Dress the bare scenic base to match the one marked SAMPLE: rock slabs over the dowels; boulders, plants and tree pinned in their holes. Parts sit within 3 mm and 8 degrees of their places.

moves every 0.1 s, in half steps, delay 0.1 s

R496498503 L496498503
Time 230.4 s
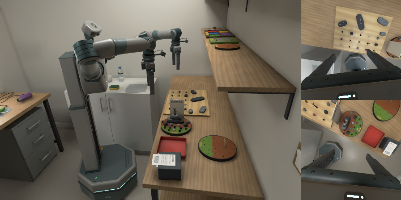C526 R493618525500600500512500401128e423546476 L546624649500600500512500401128e484570706

L500506500
L504516499500498500493
L511538494500496500500
L521562490500494500493
L530588484500494500500
L537610479500492500493
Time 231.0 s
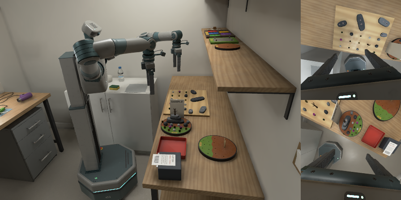C526 R493618525500600500512500401128e423546476 L548629648500600500513500401114e485573705

L541618478500490498500e520570454
L540618476500490498495e518570446
L535604481500490498500e513560449
L528588485500492498500
L521564490500494498500
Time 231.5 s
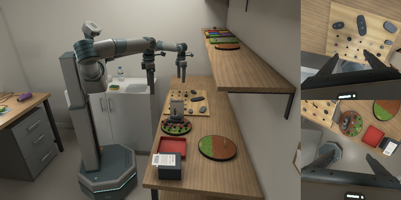C526 R493618525500600500512500401128e423546476 L557653643499600500520500402102e489587695

L515544493500496498500
L507526497
L502512500500498498497
L498502500500498498497
hold
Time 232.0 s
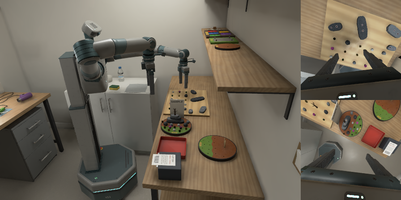C526 R493618525500600500512500401128e423546476 L560663641500600500523500403099e490593690

L496498503500500500500
hold
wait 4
L494496503
hold
L494494503
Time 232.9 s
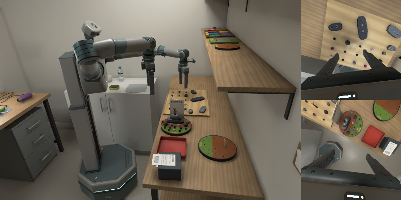C526 R493618525500600500512500401128e423546476 L560663641500600500523500403099e490593691

hold
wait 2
L496498503
L497498505
L495498507 B500499499
L494498509 B501498498
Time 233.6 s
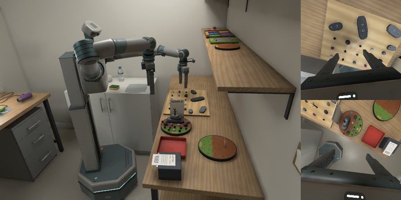C526 R493618525500600500512500401128e423546476 L560663641500600500523500403099e490593691

L494498511 B501498498
R498498500 L495498515500498500500 B501498497
L492498522 B501497496
L488498525 B502496496
L489498529500498500500 B502495496
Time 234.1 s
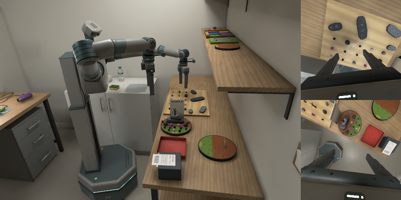C526 R493618523500600500511500401128e422546475 L560663641500600500523500403099e491593692

L489498530500496500500 B502495495
L488498535 B502494494
L487498539500496500500 B503494493
L485498541 B503493493
L486498545500496500500 B503493492
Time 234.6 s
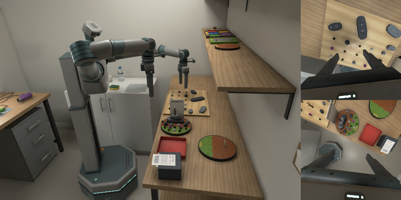C526 R492618518500600500509500400128e421546471 L560663640500600500523500403099e494592694

L485498548500496500500e490492545 B503492491
L483498552500494500500 B503492491
L482498554 B503491491
L480498557500494500500 B504491490
L481498561 B504490489
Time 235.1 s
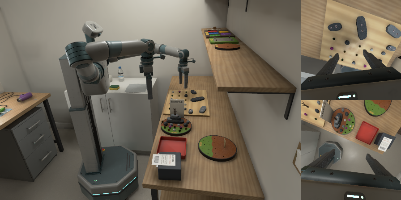C526 R491618510500600500505500400128e418546465 L560663640500600500523500403099e496591697

L482498565500494500500 B504490489
L480498567500494500500 B504489489
L476496570500494500500 B505489488
L477498572498494500500 B505488487
L475498574498494502500e477494563 B505488487
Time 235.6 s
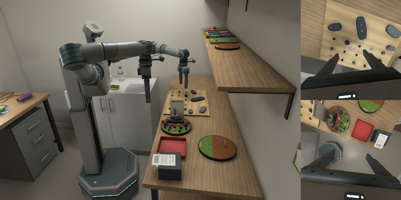C526 R489618499500600500501500400128e414546458 L560663640501600500523500403099e499591700

L476500576500492502500e475496564 B505487486
L474498578500492500500e475494564 B505487486
L475498582500492500500 B505487486
L473498584500492500500 B505486486
L474498588500492500500 B506486485
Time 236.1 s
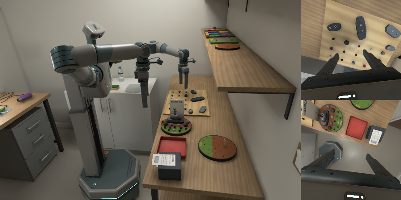C526 R486618487500600500496500400128e409546450 L560663639500600500523500403099e501590702

L474498586500492502500 B506486484
L474498588500492502500 B506486484
L472498591500492502500 B506485484
L471498593500492500500 B506485484
L471498593500492500500e460498569 B506484484
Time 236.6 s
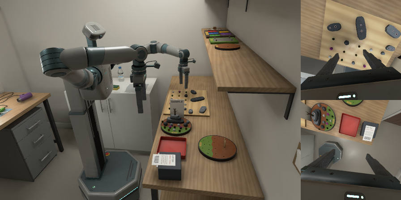C526 R481618473500600500490500401128e402546440 L561663640500600500523500403099e503591703

L471498593500492500500e456494569 B506484483
L469498595500492500500 B506484483
L469500595500492500500 B506485483
L470498599500490500500 B506484483
L470498599500490500500 B507484483
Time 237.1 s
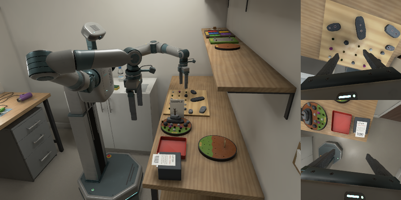C526 R476618458500600500483500401128e395546430 L560663639500600500523500403099e502590702

L470498599500490502500 B507484483
L470498597500492502500 B506484482
L470500597502492500500 B506484482
L468498598502492500500e444504561 B507484483
L468498600500490500500e444502559 B507483483
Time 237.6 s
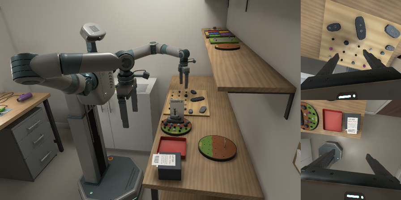C526 R469618443500600500477500403128e386546421 L561663639500600500522500403099e501592701

L470498599500490502500e440502560 B506483482
L470498597500490500500e440506558 B506484482
L470498597500492500500e439508556 B506484483
L470498599500492500500 B507484483
L471498597500492500500 B507484483
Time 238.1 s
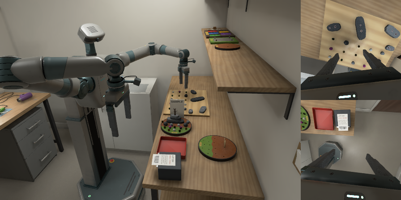C526 R461618429500600500470500404128e377546412 L561663639500600500523499403099e497593697

L471498595502490500500 B506484483
L471498595502490500500 B506484483
L469498593502492500500 B506485483
L471498593500492500500 B506485484
L472500591500492502500 B506485484
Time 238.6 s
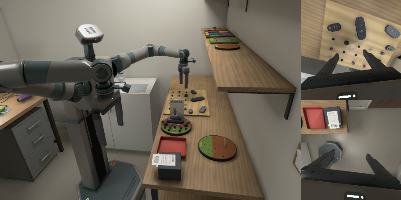C526 R452618415500600500464500407128e368546404 L561663639501600500523500403099e493596692

L472498591500492502500 B506485484
L472498587500492500500 B506486484
L472498587500492500500 B506486485
L473498584500492500500 B505486485
L475498584502492500500 B505486486
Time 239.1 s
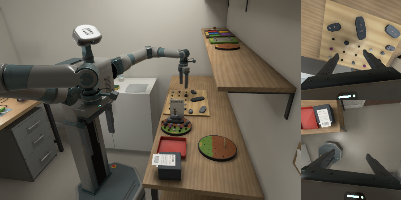C526 R443618402500600500458500409128e357546396 L561663640500600499523499403099e488599685

L474498580502492500500 B505487486
L474498578502492500500 B505487486
L476500576500494500500 B505488486
L477498573500494500500 B505488487
L477498572500494500500 B505489488
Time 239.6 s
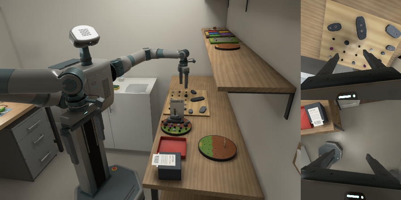C526 R435618393500600500454500411128e350546391 L561663640500600500523500403099e485600680

L478498567500494500500e463512517 B505489488
L480498565500494500500e466514515 B504489489
L481498563500494500500e470516514 B504489489
L481496559502494500500 B504490490
L480498557502494500500 B504491490
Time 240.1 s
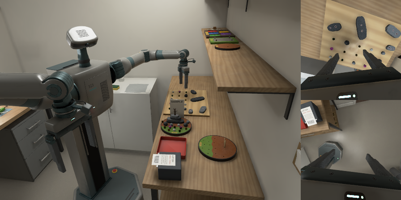C526 R428618384500600500450500413128e343546387 L561663640500600499523499403099e482603674

L484500554500494500500 B503492491
L483498552 B503492491
L485498550500496500500 B503492491
L484498544502496500500 B503493492
L485498539502496500500 B503494493
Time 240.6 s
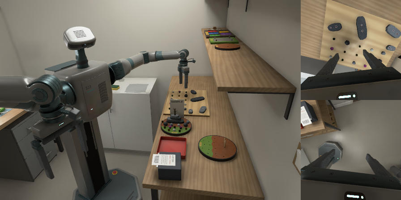C526 R422618378500600500447500415128e337546383 L561663641500600499523499403099e480604668

L487498537500496500500 B503494494
L490498534 B502494494
L489498530500496500500 B502495495
L489496527 B502496495
L490498524 B501496496
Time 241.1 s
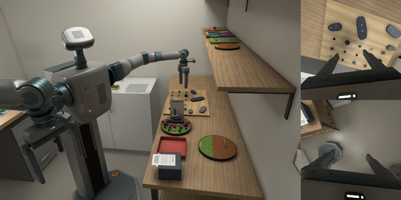C526 R418618374500600500445500417128e333546381 L560663641500600500523500403099e479605664

L494498520 B501497497
L493498518500498500500 B501498498
L494498513 B501498498
hold
L497498505
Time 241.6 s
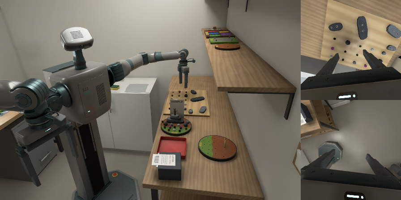C526 R415618372500600500444500417128e331546380 L560663641500600500523500403099e479605663

L496498503
hold
hold
hold
L500498498
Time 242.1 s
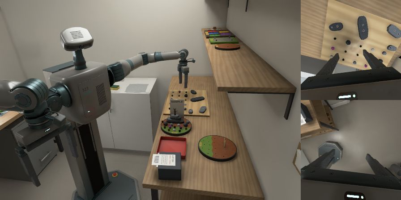C526 R415618372500600500444500417128e331546380 L560663642500600500523500403099e478605662

L505502495
L517510491
L535522481
L554532472500498500482
L574546460
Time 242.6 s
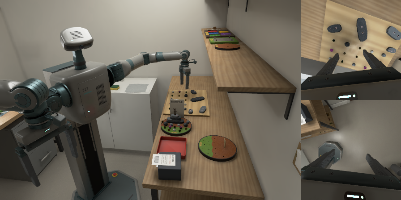C526 R415618372500600500444500417128e331546380 L564666640500600500523500403099e481604661

L587556453502496498469
L588560451502496498500
L583556456502494498500
L566550463
L552544472500496498500
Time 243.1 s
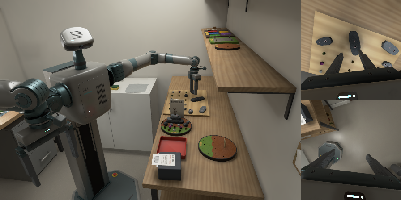C526 R416618372500600500444500417128e331546380 L582678631499600500526500404064e498601651

L535534481
L520524488
L509512494
hold
hold
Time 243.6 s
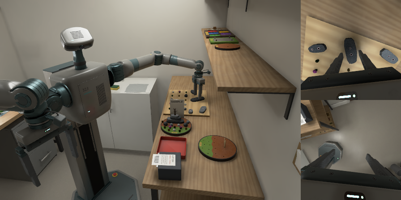C526 R415618372500600500444500417128e330546380 L588684627500600500528500404064e506601645

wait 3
L498498498
L497496496
hold
L497496496
hold
hold
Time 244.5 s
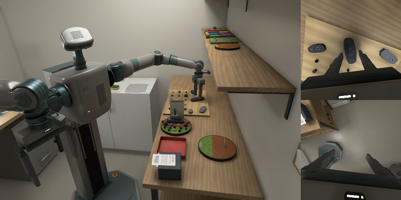C526 R415618372500600500444500417128e331546380 L588684627500600500528500404064e506601645

hold
L498508500
L496518503
L496526503
L498526502
L498522502
